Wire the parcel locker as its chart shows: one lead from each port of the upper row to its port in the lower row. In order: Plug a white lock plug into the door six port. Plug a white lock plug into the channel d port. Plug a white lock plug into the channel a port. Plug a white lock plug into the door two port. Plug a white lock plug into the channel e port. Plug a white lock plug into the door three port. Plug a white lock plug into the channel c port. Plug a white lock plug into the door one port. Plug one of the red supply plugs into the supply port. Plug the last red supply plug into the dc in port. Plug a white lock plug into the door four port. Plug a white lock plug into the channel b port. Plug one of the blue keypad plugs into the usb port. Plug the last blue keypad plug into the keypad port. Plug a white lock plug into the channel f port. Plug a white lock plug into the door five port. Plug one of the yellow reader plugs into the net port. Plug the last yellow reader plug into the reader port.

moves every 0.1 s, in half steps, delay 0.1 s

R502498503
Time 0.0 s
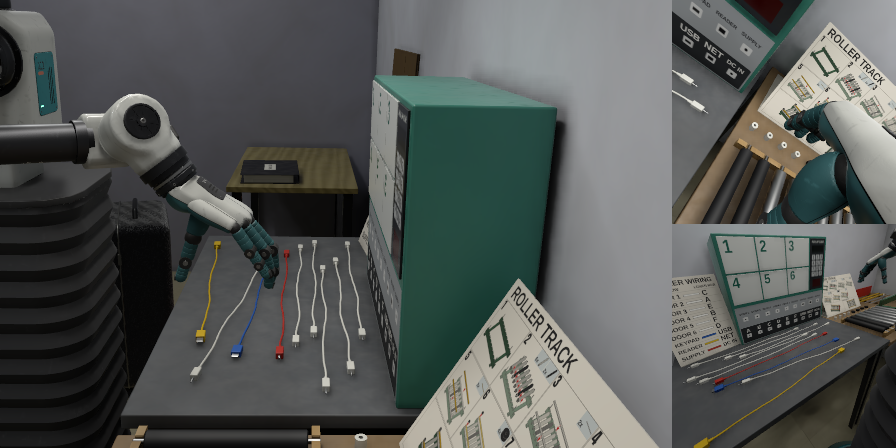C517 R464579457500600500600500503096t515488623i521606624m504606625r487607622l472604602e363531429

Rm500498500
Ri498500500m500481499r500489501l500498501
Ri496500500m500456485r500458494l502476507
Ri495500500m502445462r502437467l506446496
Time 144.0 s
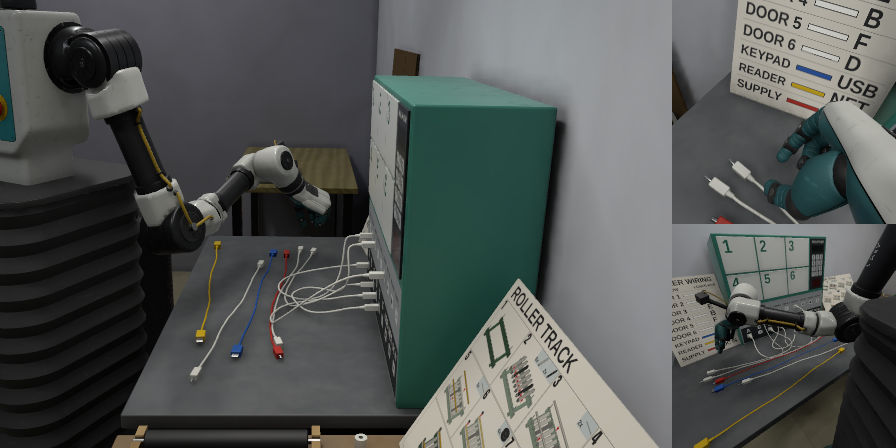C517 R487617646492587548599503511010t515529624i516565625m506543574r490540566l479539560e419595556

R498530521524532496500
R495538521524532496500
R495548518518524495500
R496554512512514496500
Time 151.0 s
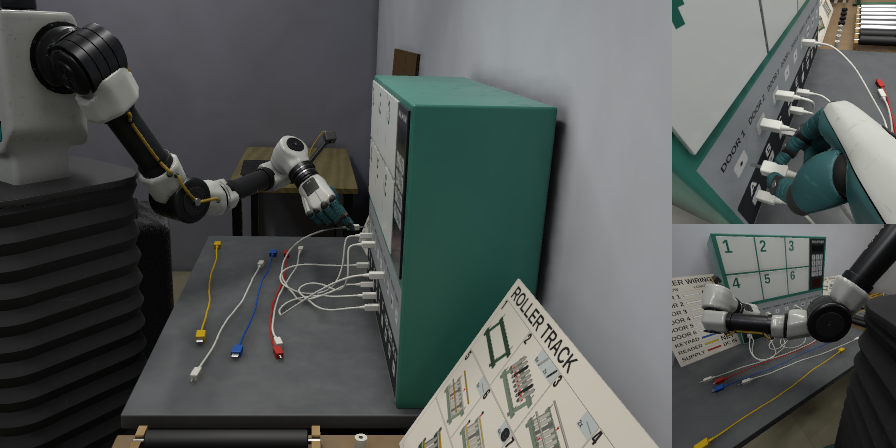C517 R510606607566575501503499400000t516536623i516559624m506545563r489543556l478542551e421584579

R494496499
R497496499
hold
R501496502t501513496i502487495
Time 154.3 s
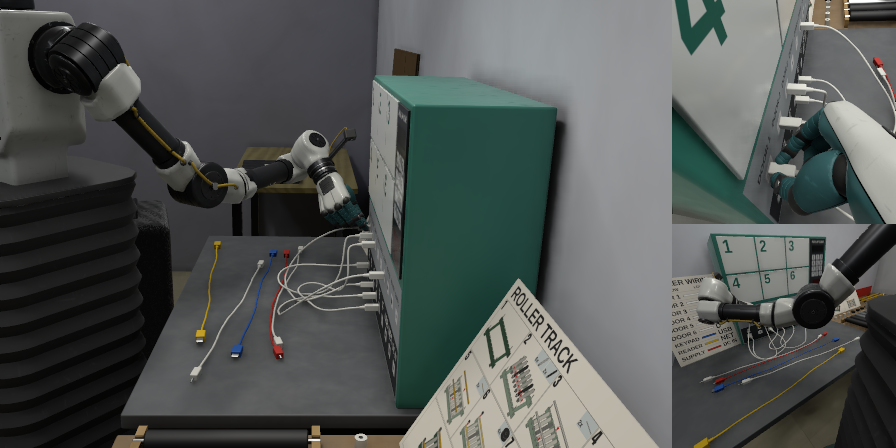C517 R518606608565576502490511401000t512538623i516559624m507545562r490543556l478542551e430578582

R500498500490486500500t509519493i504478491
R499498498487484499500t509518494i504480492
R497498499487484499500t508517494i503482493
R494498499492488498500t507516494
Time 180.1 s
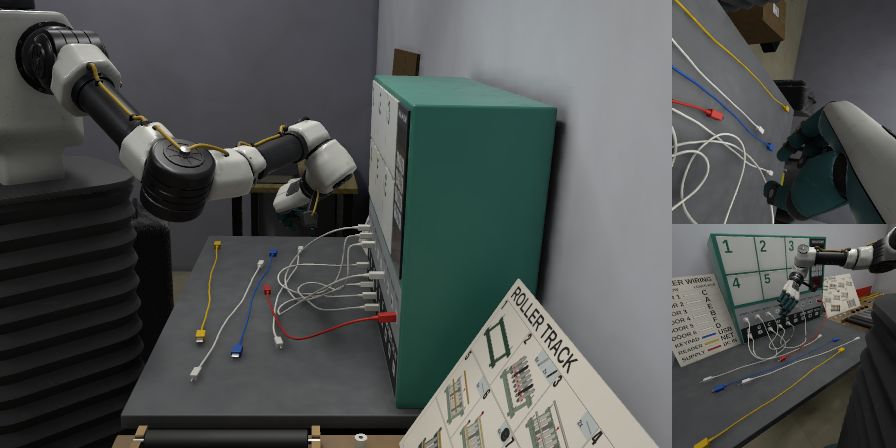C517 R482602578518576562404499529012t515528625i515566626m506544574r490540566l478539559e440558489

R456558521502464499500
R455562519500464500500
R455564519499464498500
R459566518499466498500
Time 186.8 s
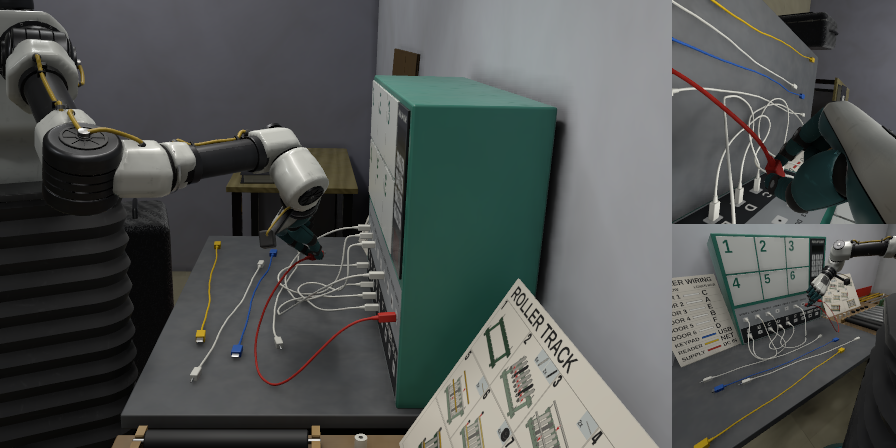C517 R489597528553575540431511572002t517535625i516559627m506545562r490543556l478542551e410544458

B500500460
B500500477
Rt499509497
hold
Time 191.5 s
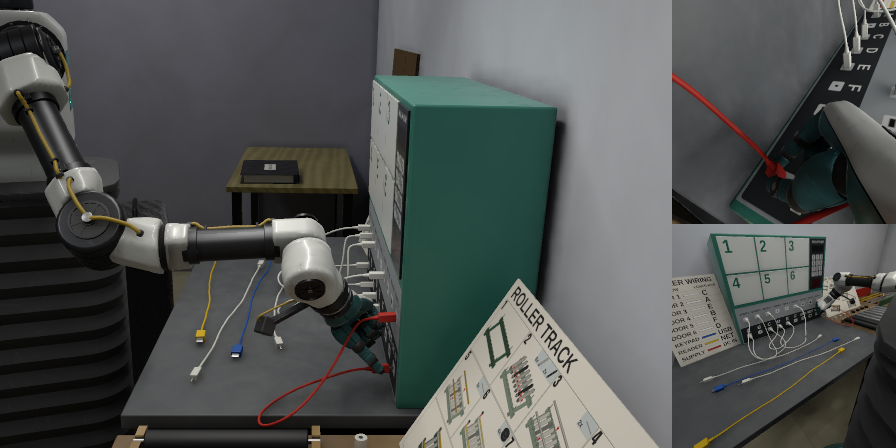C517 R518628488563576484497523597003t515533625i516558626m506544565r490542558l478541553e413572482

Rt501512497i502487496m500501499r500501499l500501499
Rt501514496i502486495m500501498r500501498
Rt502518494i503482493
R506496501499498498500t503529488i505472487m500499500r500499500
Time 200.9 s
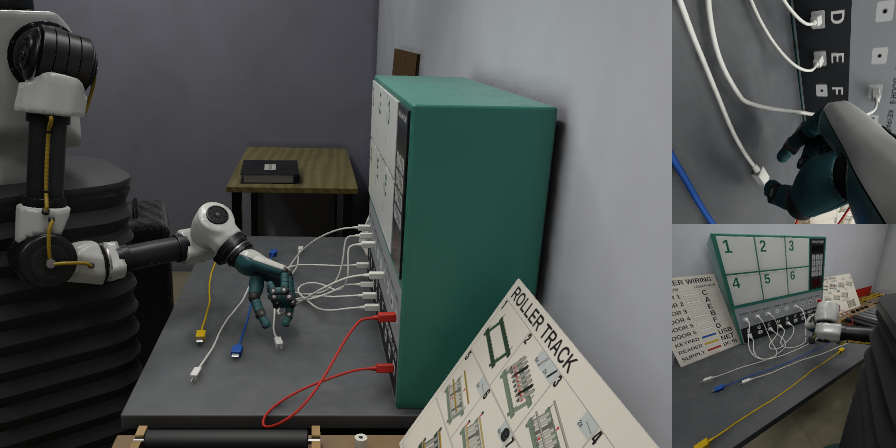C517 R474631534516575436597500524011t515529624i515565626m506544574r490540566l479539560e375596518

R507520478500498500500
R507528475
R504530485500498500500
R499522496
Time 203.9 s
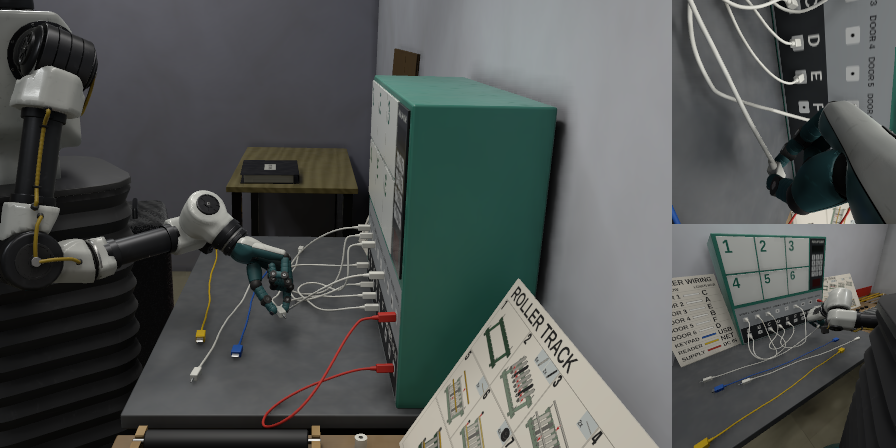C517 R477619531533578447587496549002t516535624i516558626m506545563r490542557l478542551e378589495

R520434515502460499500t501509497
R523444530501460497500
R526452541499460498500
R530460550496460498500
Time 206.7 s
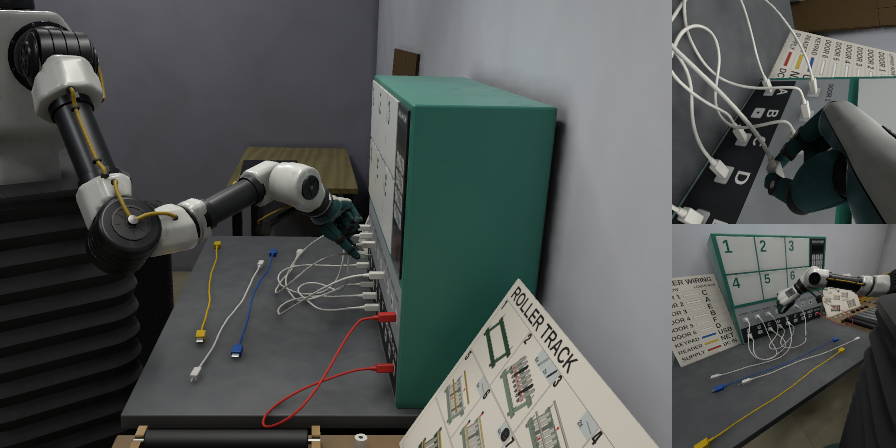C517 R511606562565576503496500600002t518535624i516558626m506545562r490543556l478542551e420576489

Rt499509498
R498496501500496500500
hold
hold
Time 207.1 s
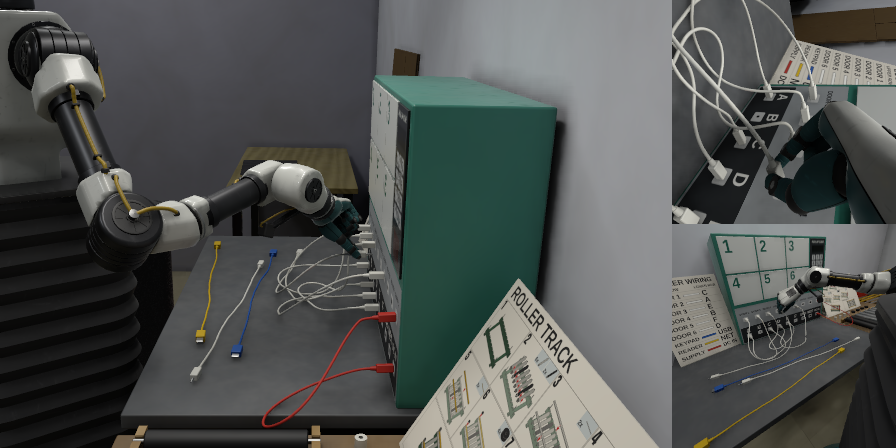C517 R511606562566575506490500600002t516535625i516558626m506545562r490543556l478542551e421574488

R504496502500496500500
R511496502501492502500t500508497i501492497m500500501
R513496501t500507498i501492498m500499502r500500501l500500501
R511498502i501493498
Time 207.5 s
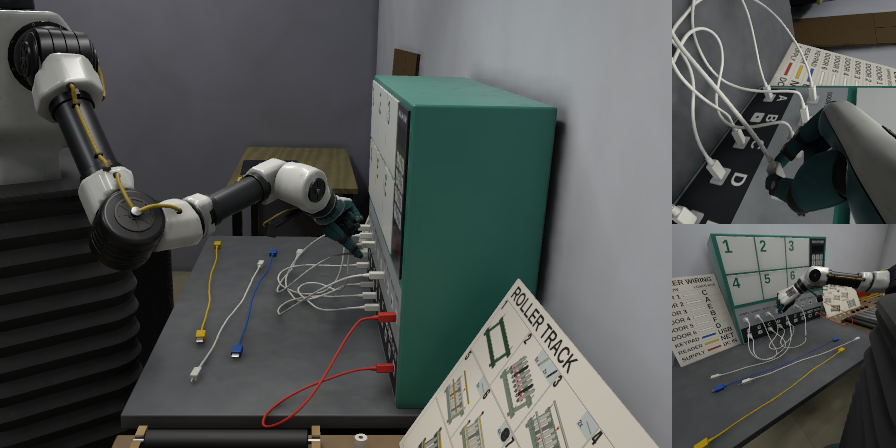C517 R513605562565576509487499599002t516535624i516558626m506545563r490543556l478542551e423573488

R509496503m500499502r500499502l501499502
R509496503t500506498
R507496503497498499500m500500502
R507498503t500507498
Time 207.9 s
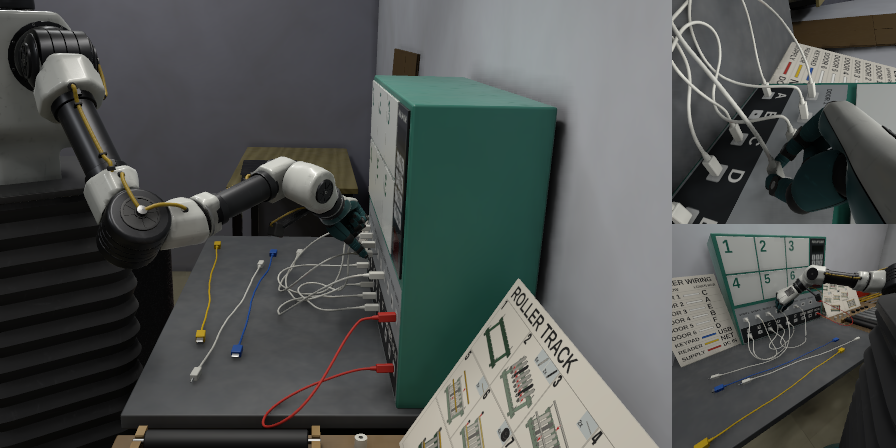C517 R515605562565576509487500599002t517535624i516558626m506544565r490542558l479541553e424574490

R507498503t499508498i501492498
Rt499509497i501490497m500501499r500501499l500500499
Rt499510497i502489496m500501498
R503498501t499510497i502487496r500501498l500501499
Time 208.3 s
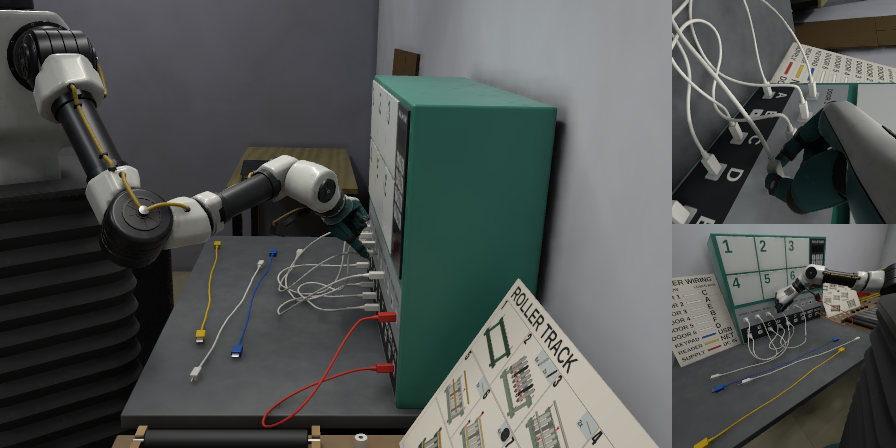C517 R515605562564576509486500599001t517535624i516558626m506545565r490542558l479541552e425574490

Rt499515495i503483494
R506498501t501525490i505474488r499500500
R508498502497498499500t502533484i507466481
R510498500497496499500i507466481m500500499
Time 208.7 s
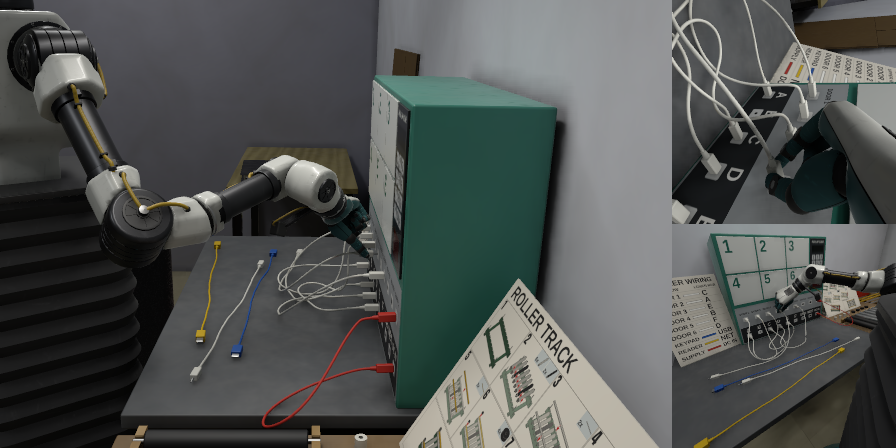C517 R516605562564576509486500599001t517536624i516557626m506545564r490543557l478542552e425574491

R510498500497496499500t502534483i507466481r500500499l500500499
R512498499496496498500
R513498501t501533484m500500499r500501499
R514498500496498498500
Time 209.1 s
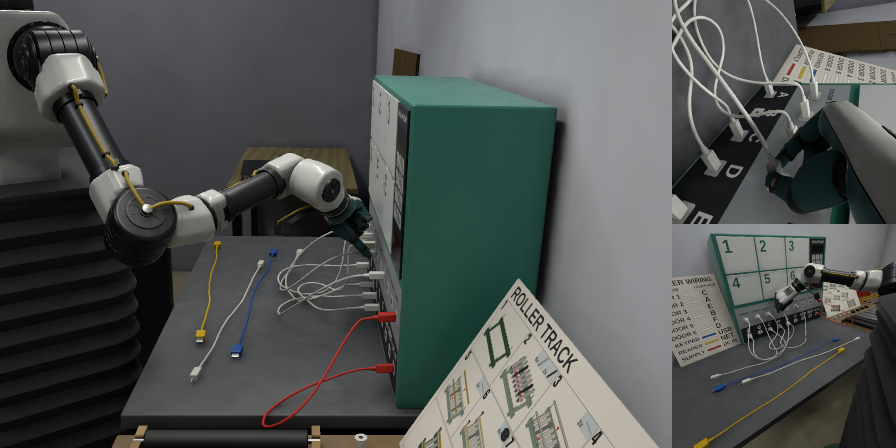C517 R517605562564576509482503598000t518536624i516557626m506545563r490543556l478542551e426574492

R517498500496498498500
R519498499
R520498501
R522498500499500498500
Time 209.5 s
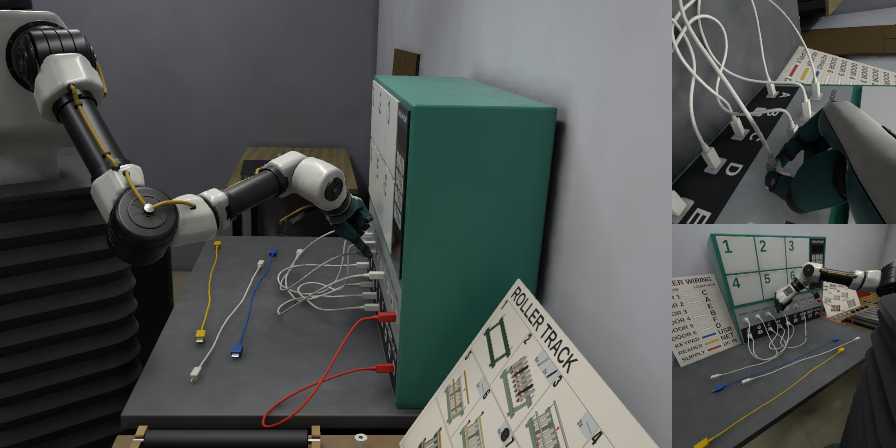C517 R517605562564576509481504598000t518537624i516558626m506545563r490543556l478542551e427574493

R522500500t501532484i507465480
R517498500
hold
hold
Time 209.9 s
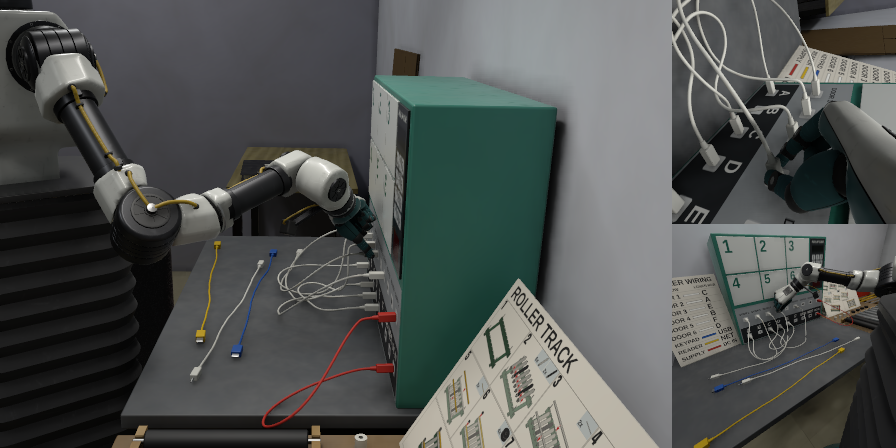C517 R518605562564576509481504598000t520538623i516558626m506545563r490543556l478542551e428574494

hold
R507498503503506498500t498526488i506468484
R498500504509512499500t498523490i505471486
R495500503t498521491i505474488
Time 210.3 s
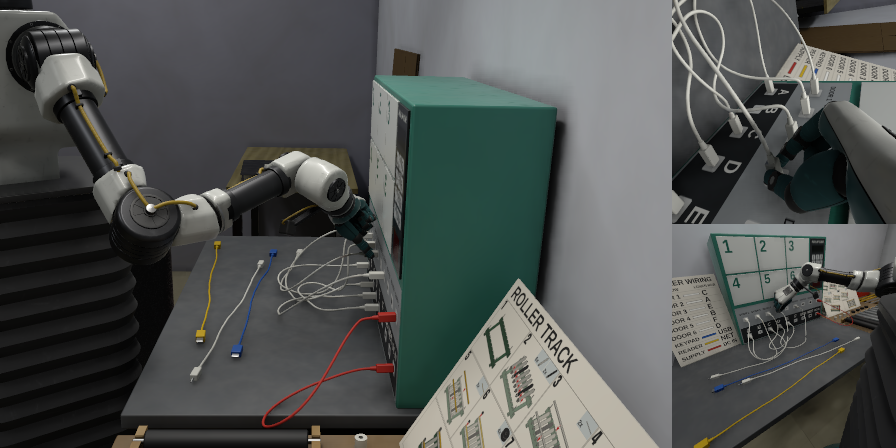C517 R518605562564576509484501599000t519537624i516558626m506545563r490543556l478542551e427574493

R492498503t498520492i504475489
Rt499519493i504477490
Rt499515495i503481493
Rt499513496i502483494
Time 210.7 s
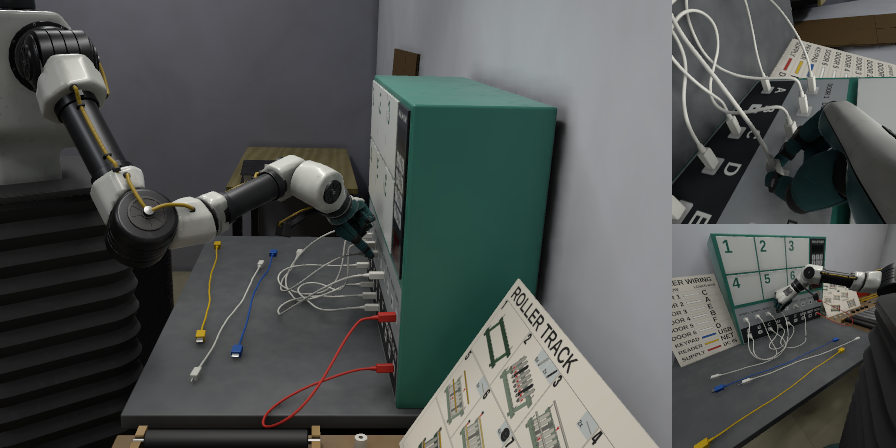C517 R518605562565576509486500599001t518536624i516558626m506545563r490543556l478542551e426574492

Rt499515495i502482493
Rt500510497i502489496
Rt500504499i501496499
Rt500499500i500501500
Rt500497500i499503500
Rt500495500i499505500
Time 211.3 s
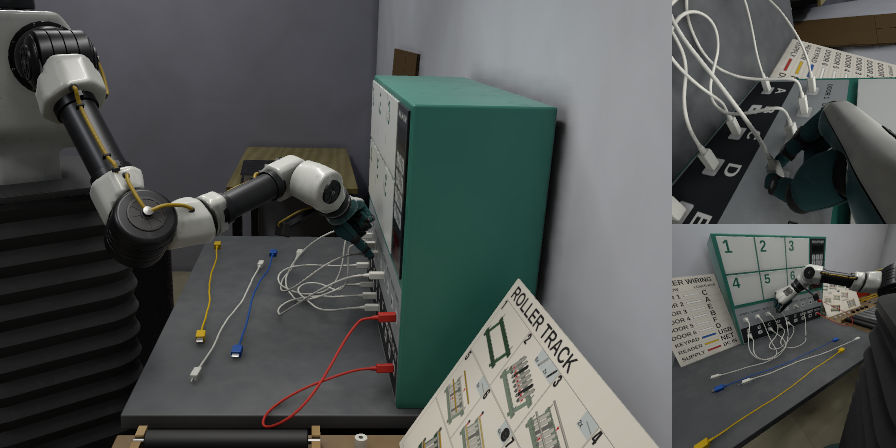C517 R517605562565576509486500599004t517534625i516559626m506545563r490543556l478542551e425574492

Rt499493500i499508499m500499505r500498503l501498504
Rt499495500i500505499m500499504r500499503l500499503
Rt499498500m500499507r500498506l501498506
R496494501t499501500m500500504r500499503l500499503
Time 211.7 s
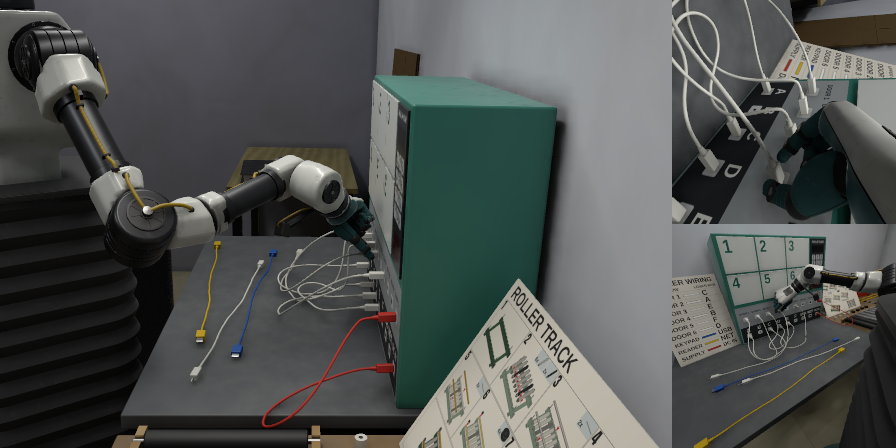C517 R517605562565576509486500599013t516527625i515566625m507544567r490542559l478540554e425574492

R476474500t499501500m500501504r500500502l500500503
R456454499i500499500m500500502r500500502l500500502
R438438502m500500502l501499502
R430438507500496500500m500500502r500500502l501499502
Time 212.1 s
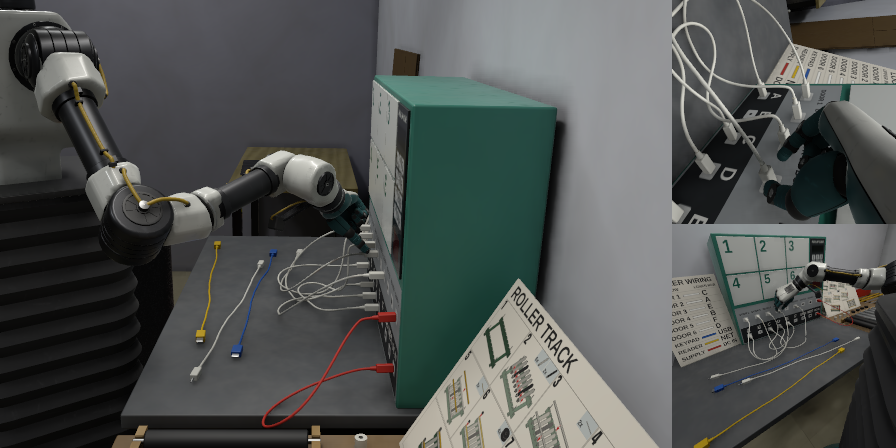C517 R512600562565576509486500599012t515528624i515566625m507544571r490541563l478540558e425567482

R428456526500484500500m500500502r500500502
R436480544500474500500
R454498553501468502500m500500502
R472510558501466502500r500499501
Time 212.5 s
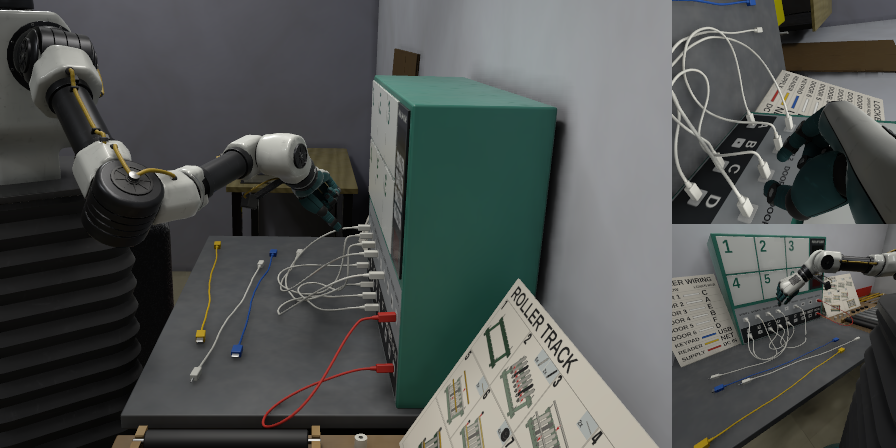C517 R498592568563576517474500596011t515528624i515565625m507544573r490541565l479539559e424563479

R491514557500466500500
R505514560500464500500
R516512559500464500500
R521512556500468500500
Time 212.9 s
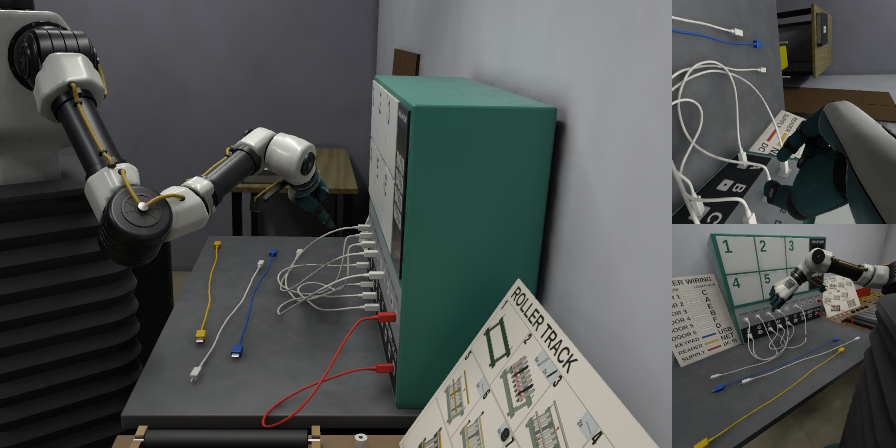C517 R496595580557575533450500587012t515528624i515565625m507544574r490540566l479539559e427576496

R515506536500480500500
hold
hold
R496496498500500500500
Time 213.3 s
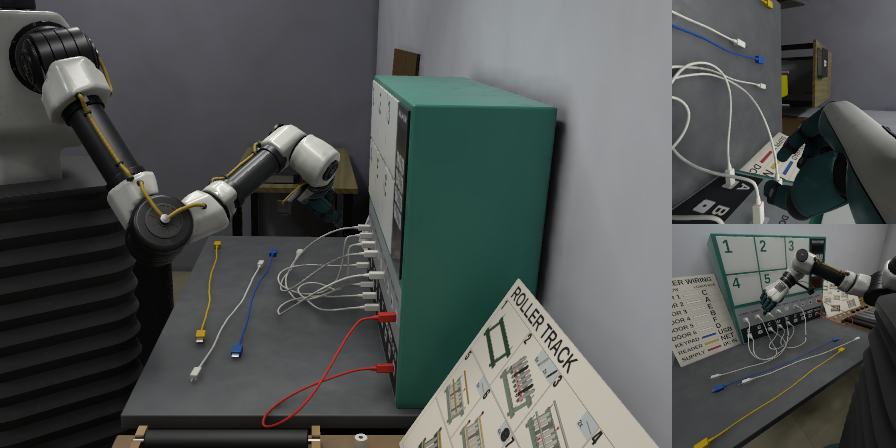C517 R499597587553575539440500580012t515528624i515565625m507544574r490540566l479539559e429579504

hold
B500500501
B500500510
B500500526
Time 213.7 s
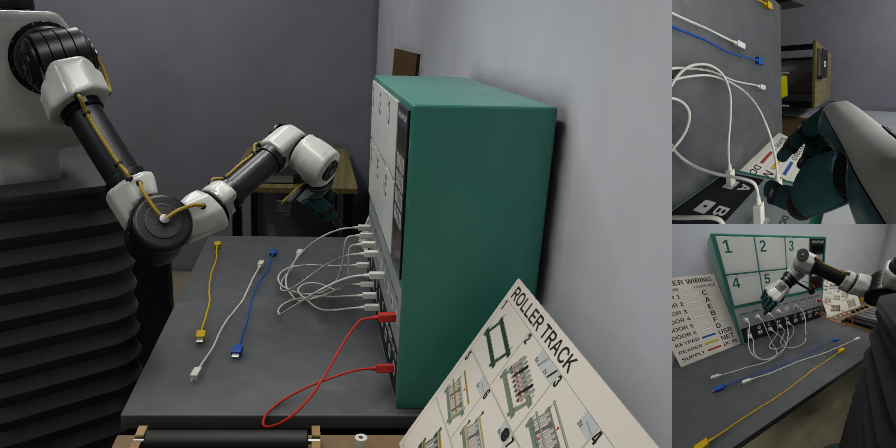C517 R499597587552575540440500580012t515528624i515565625m507544574r490540566l479539559e430579505

B500500544
B500500556
B500500564
B500500563
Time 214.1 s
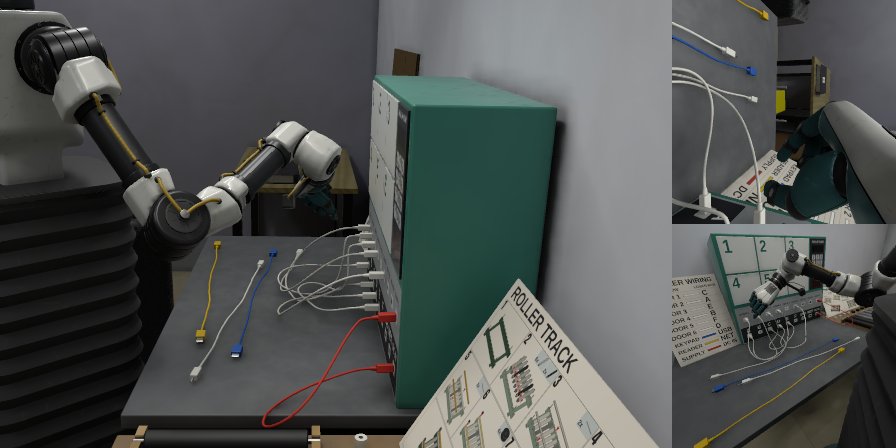C517 R495597606547575546430500571012t515528624i515565625m507544574r490540566l479539559e438579517

B500500554
B500500541
B500500523
R497496499
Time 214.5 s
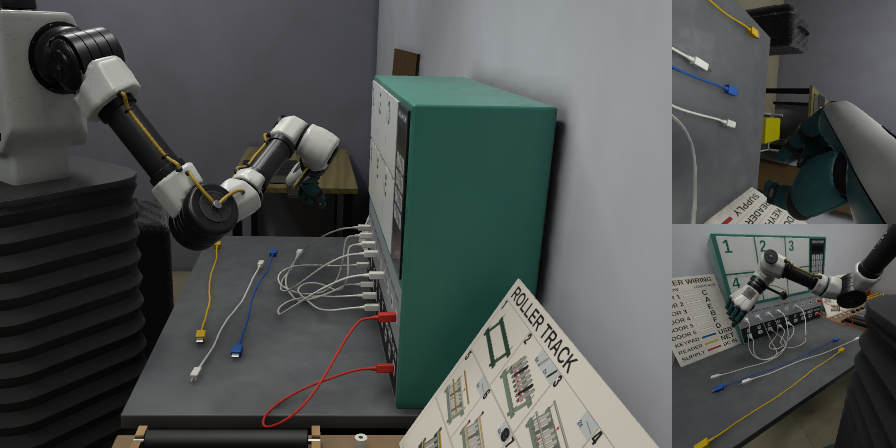C517 R488597626540576552420500560012t515528624i515565625m507544574r490540566l479539559e444579528

hold
hold
hold
hold
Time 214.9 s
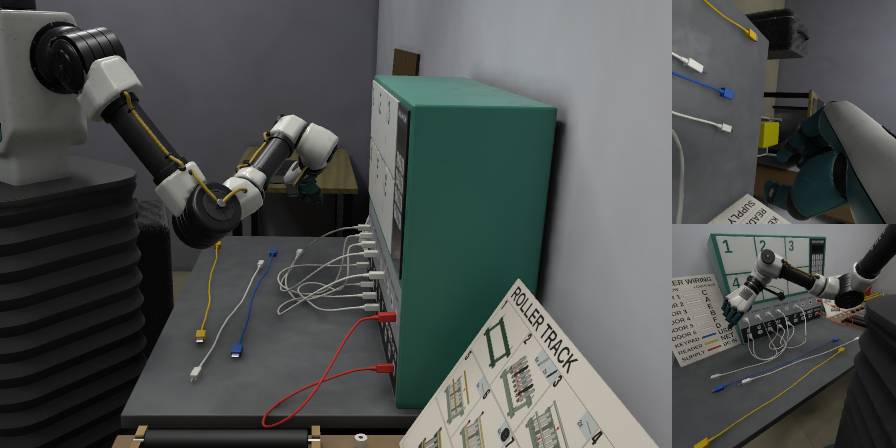C517 R488597626539575553420500560012t515528624i515565625m507544574r490540566l479539559e444579528

R490518521500486500500
R482538541500474500500
R477550555500466500500
R477554558499464498500
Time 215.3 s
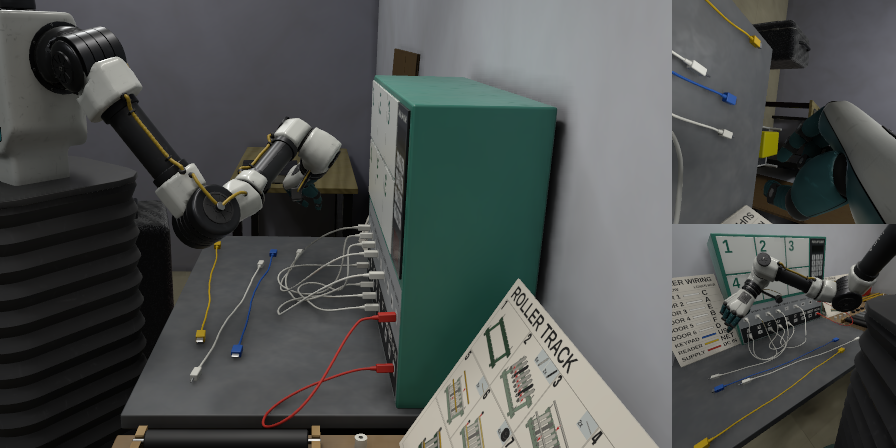C517 R486602631533575557414500550012t515528624i515565625m507544574r490540566l479539559e441582539

R477562558499464498500
R477566555500466500500
R476572550500466500500
R479576544500470500500
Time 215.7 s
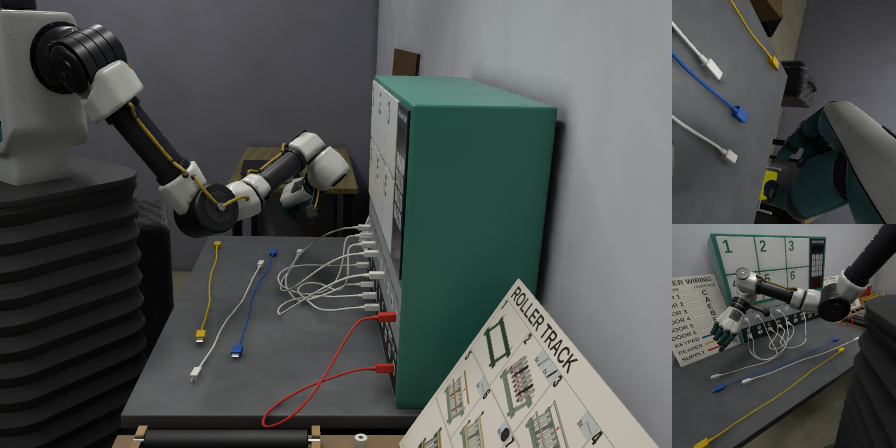C517 R481616643517575564404500527012t515528624i515565625m507544574r490540566l479539559e438583559

R483570529499480498500
R490562514499490498500
R495536503
hold
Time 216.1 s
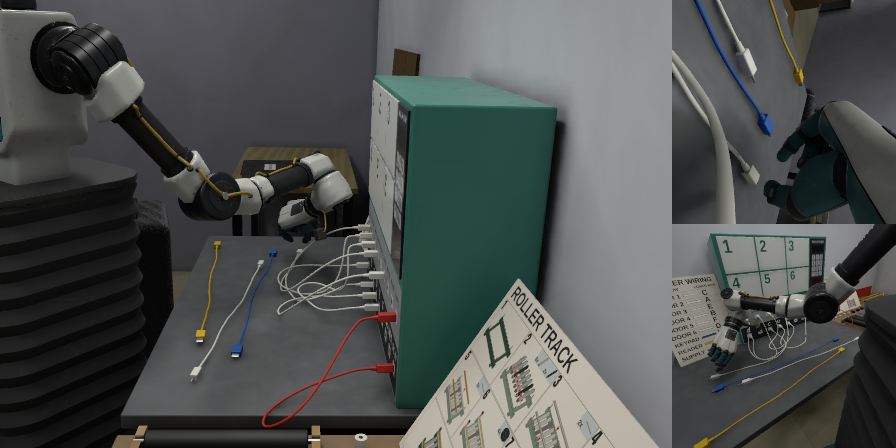C517 R478631649509575565401500514012t515528624i515565625m507544574r490540566l479539559e438580568

hold
hold
hold
hold
R501510516
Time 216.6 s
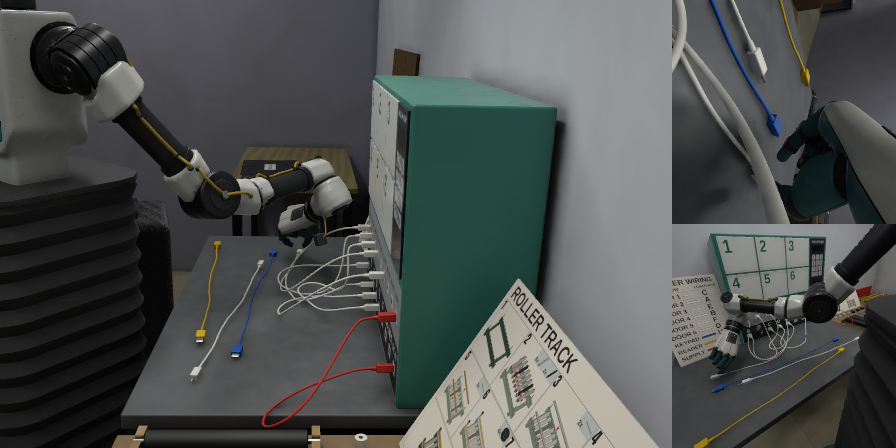C517 R478631649509575565401500514012t515528624i515565625m507544574r490540566l479539559e438580568

R503524529500502500500
R502530528
R499528513
R498516501
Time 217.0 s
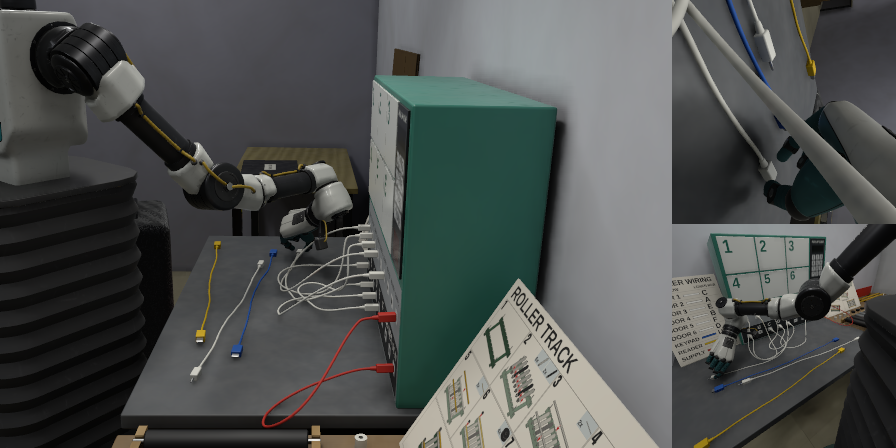C517 R479637654510575565401500515012t515528624i515565625m507544574r490540566l479539559e439575575

hold
R498500497
Ri500499500
Rt501505500i501495500
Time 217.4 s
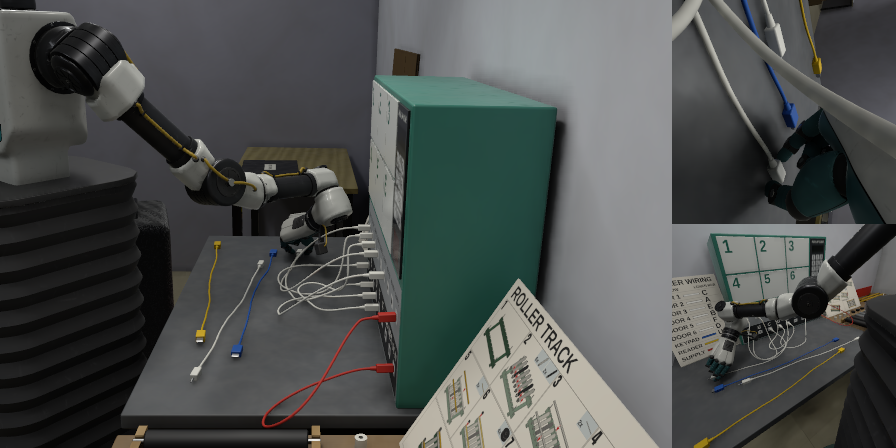C517 R479638654510575565401500515011t514529624i515565625m507544574r490540566l479539559e440575576

hold
Rt501505500i501495500
Rt501505500i501494500
Rt500505500i501493500
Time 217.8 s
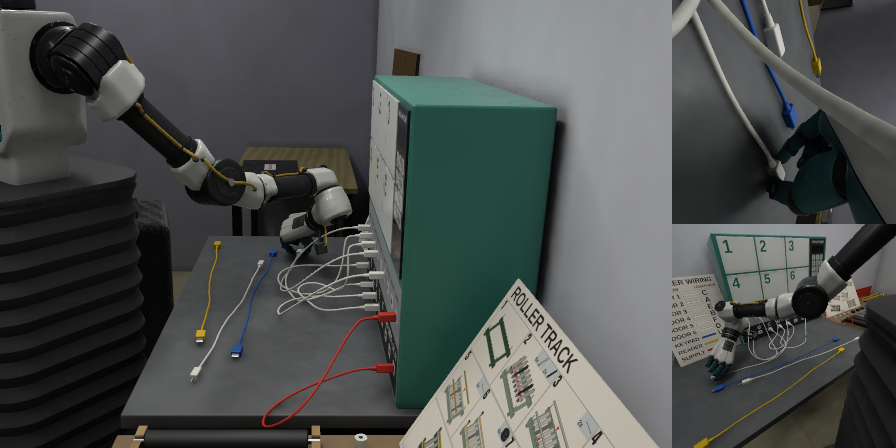C517 R479638654510575565401500515005t515533625i515563626m507544574r490540566l479539559e440575576

Rt500505500i501492500
Rt500501500
Rt500504498i501492497m500500499
Rt501509496i502488495m500500497r500501498l500501498
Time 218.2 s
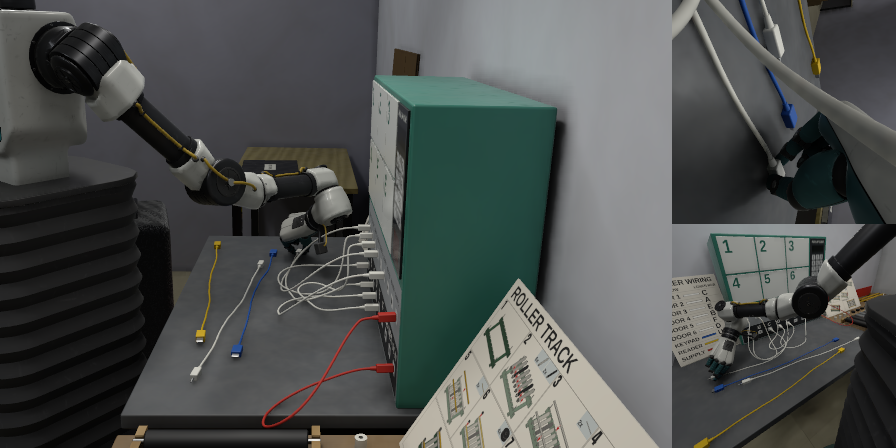C517 R479638654509575565401500515002t515535625i515560627m507544574r490540566l479539559e440575576

Rt502513495i503486494r500500497l501500497
Rm500500497l501501497
Rt501511497m500500497r500500497l501501497
Rm500500497r500500497
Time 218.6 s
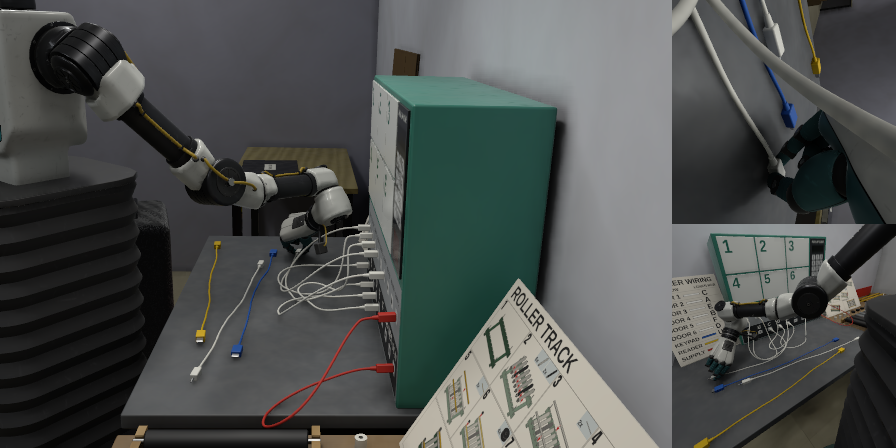C517 R479638654510575565401500515000t515537624i516560626m507544571r490540562l479540556e440575576

Rm500500497l500500498
Rm500500497r500501497l500500498
R498498497t501513496i502484495m500500497l500500498
R486478497t502517494i503480493m500500497r500501497l500501498
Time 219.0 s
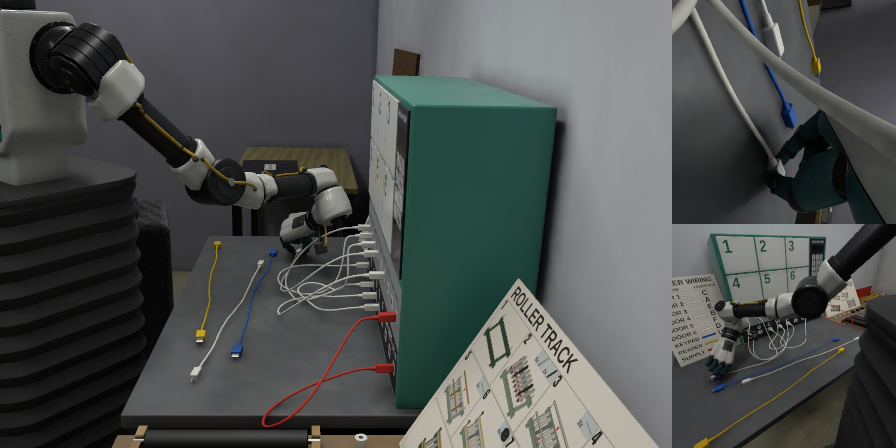C517 R479638654510575565401500515000t515537624i516559626m507544567r490541559l479540553e440575576

R472452498t502518493i503480492m500500497l500501498
R459428497t502513496i503486495m500500497r500501498
R453420496t502515495i503484494m500501498l500501499
R453418499t502517494i503482493r500501499
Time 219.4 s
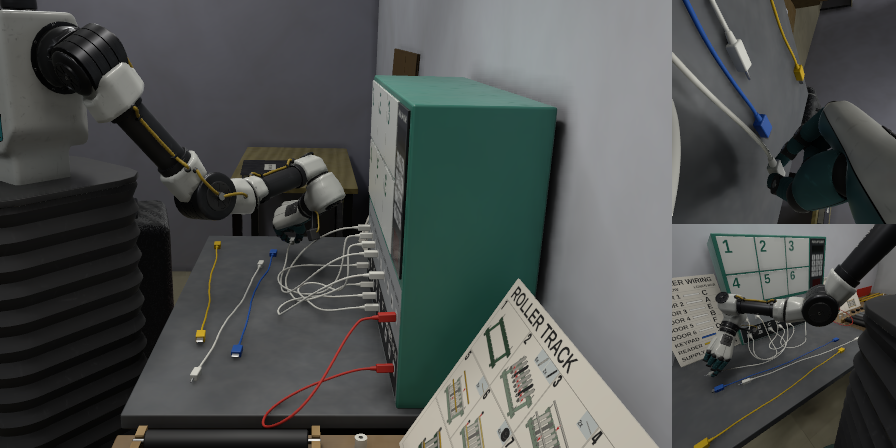C517 R472626653510575565401501515000t515536624i516559626m507545563r490542557l478541551e433583569

R457424501t503519493i503481492r500501499
R473452499
hold
Rt502516494i501484494
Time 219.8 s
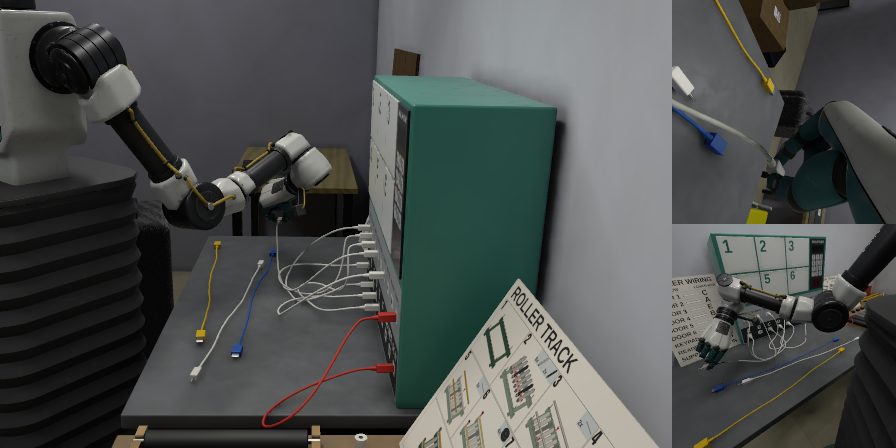C517 R467616653510576565401500515001t515536624i517558626m507545563r490543556l478542551e430585566

Rt502510497i500489497
Rt501509497i500491497
Rt502509497 B500500497
B500500485
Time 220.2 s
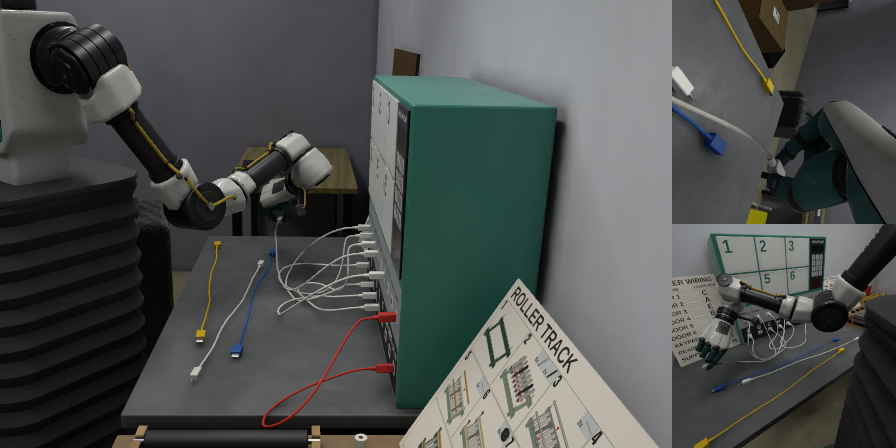C517 R467616653510575565401500515002t515536624i516559626m507545563r490543556l478542551e431585566

B500500470
R497496499 B500500462
B500500468
B500500482
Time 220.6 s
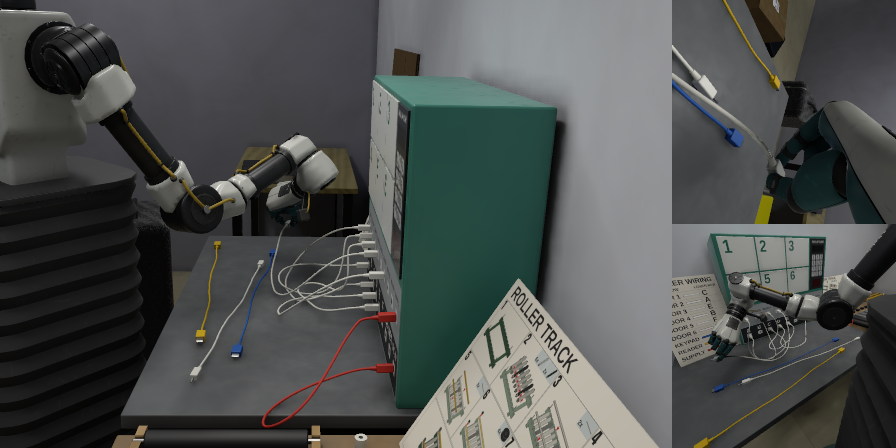C517 R474616642516575564403500524002t516536624i516559626m507545563r490543556l478542551e430585559

hold
hold
hold
hold
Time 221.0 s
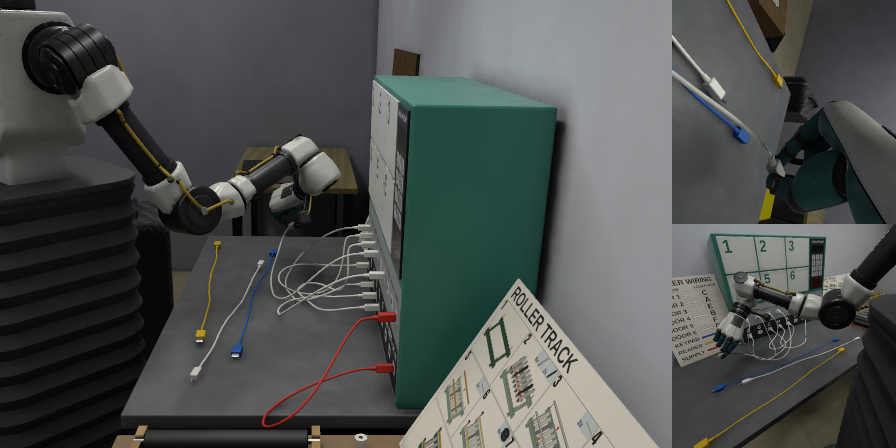C517 R475616641516575564403500525002t516536624i516559626m507545563r490543556l478542551e430585559

hold
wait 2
R471504476503514501500
R444510451504528499500
R424514429506536501500t500510497
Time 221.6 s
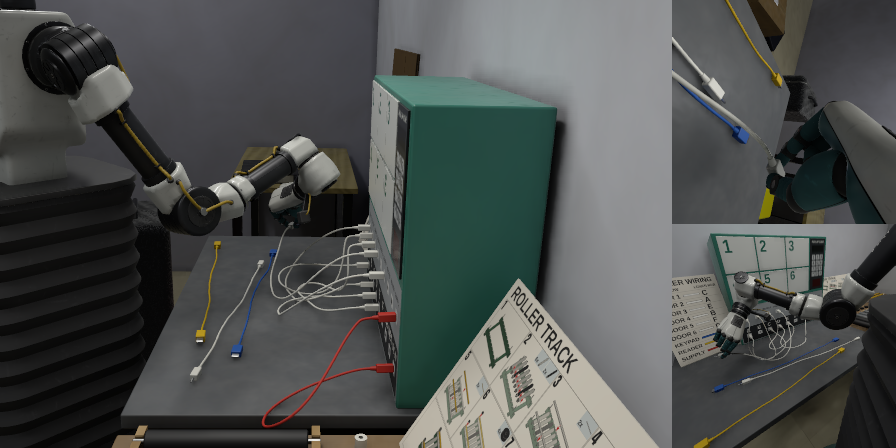C517 R472617638520575563405500531002t516536624i516559626m507545563r490543556l478542551e423590550

R424510429507538500500t500509497
R422514425506540501500t500510497
R424512426506538501500t501512496i502488496
R429510418504534499500t501514495i502486495
